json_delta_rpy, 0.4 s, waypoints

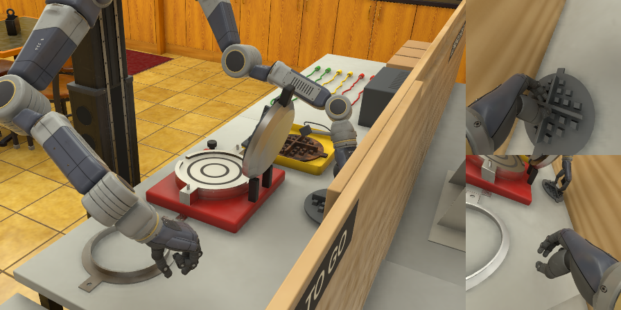R 424 -399 870, 0 0 -100, 50 87 0, 16, tips 15 31 124, 24 62 125, 6 62 125, -10 40 66, -22 39 60. L 628 50 839, 0 0 -100, -70 72 0, 17, tips 16 -30 124, 22 -62 125, 6 -63 125, -10 -41 57, -22 -41 52. Base. Camera 833 -947 1484, -41 78 -47, 88 48 3

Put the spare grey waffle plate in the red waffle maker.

{"right": {"position": {"x": -1.4, "y": -0.3, "z": 0.4}, "rotation": {"roll": 0.0, "pitch": -0.1, "yaw": 0.0}, "thumb": {"thumb_x": 0.0, "thumb_y": -0.4, "thumb_z": 0.1}, "index": {"index_x": 0.2, "index_y": 0.0, "index_z": 0.1}, "middle": {"middle_x": 0.0, "middle_y": 0.1, "middle_z": 0.0}, "ring": {"ring_x": -0.1, "ring_y": 0.0, "ring_z": -0.1}, "little": {"little_x": 0.3, "little_y": 0.0, "little_z": 0.1}}, "left": {"position": {"x": 1.4, "y": 32.4, "z": 30.6}, "rotation": {"roll": 0.0, "pitch": -0.2, "yaw": 0.1}, "grip": 0.02, "thumb": {"thumb_x": 3.7, "thumb_y": -31.5, "thumb_z": -13.7}, "index": {"index_x": -1.1, "index_y": 16.4, "index_z": -6.4}, "middle": {"middle_x": -1.0, "middle_y": 15.9, "middle_z": -7.6}, "ring": {"ring_x": -0.8, "ring_y": -0.6, "ring_z": -0.6}, "little": {"little_x": 0.4, "little_y": 0.3, "little_z": 0.1}}, "base": {"forward": -0.1, "left": 0.0, "turn_left": 0.0}}
